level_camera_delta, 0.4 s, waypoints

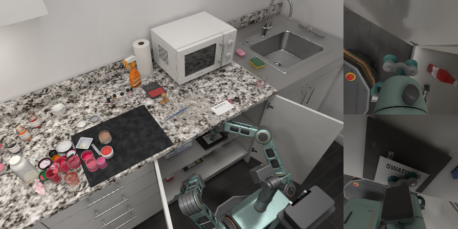R 228 1368 1061, -10 99 6, 36 -2 93, 0. L -24 1481 640, -32 94 -10, -46 -7 88, 40. Camera 1921, -4 72 69, 100 5 0

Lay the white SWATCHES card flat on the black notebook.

R495502509496500496500 L500500500
